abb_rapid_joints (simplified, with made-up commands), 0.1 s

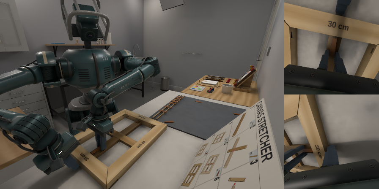R joints 80 52 -90 95 103 -74 20, 459 -201 26, -12 34 -93, 31 -88 -36, 0. L joints 94 -1 -107 83 96 -71 11, 418 -92 30, 2 -5 -100, -95 -30 0, 18. Torso joints 306. Base. Camera 879 -200 422, -77 53 -35, 56 83 0
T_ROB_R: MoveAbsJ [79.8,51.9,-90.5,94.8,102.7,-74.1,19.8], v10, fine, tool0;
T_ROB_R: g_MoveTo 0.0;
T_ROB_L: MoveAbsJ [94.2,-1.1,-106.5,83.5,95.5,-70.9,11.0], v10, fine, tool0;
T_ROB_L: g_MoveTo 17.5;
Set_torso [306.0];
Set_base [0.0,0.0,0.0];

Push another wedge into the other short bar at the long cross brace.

T_ROB_R: MoveAbsJ [79.4,51.8,-90.6,95.3,102.3,-73.5,20.4], v40, fine, tool0;
T_ROB_L: MoveAbsJ [93.7,-3.4,-106.7,80.1,96.9,-73.4,8.7], v150, fine, tool0;
T_ROB_L: g_MoveTo 0.4;
Set_base [0.0,0.1,0.0];
